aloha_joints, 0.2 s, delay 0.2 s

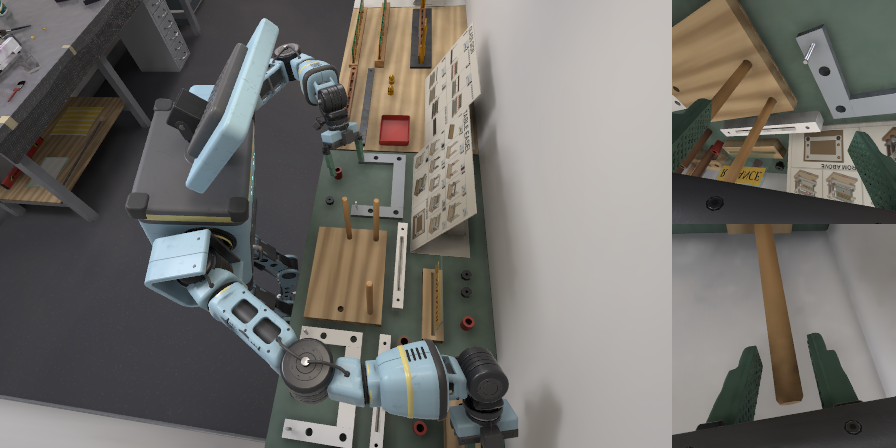R joints 113 50 -102 50 -122 87 -91, 581 -651 225, 3 -64 -77, 100 5 0, 38. L joints 97 59 -75 129 -84 69 -161, 381 147 215, 11 -49 -87, 78 58 -23, 110. Torso joints 485. Base. Camera 372 -605 1084, -4 52 -85, 99 -7 -9
[1.687, 1.033, -1.301, 2.255, -1.465, 1.210, -2.812, 1.00, 1.964, 0.870, -1.780, 0.880, -2.135, 1.511, -1.590, 0.34, 0.485, 0.000, 0.000, 0.000]

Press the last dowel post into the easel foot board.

[1.687, 1.033, -1.301, 2.255, -1.465, 1.210, -2.812, 1.00, 1.961, 0.871, -1.780, 0.879, -2.135, 1.505, -1.590, 0.00, 0.485, 0.000, 0.000, 0.000]
